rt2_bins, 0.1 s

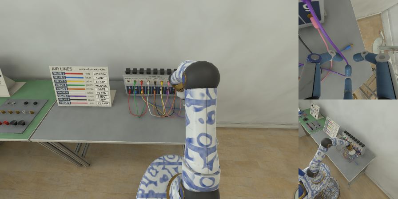R 584 -119 972, 16 -51 -84, -78 -59 20, 27, tips 0 -22 133, 19 11 133, -19 11 133. Base. Head 0 48. Camera 19 150 1595, 67 0 -74, 0 -100 0

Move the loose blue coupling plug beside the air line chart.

0 127 125 115 128 132 128 206 128 128 128 128 128 128 128 128 128 128 128 128 128 128
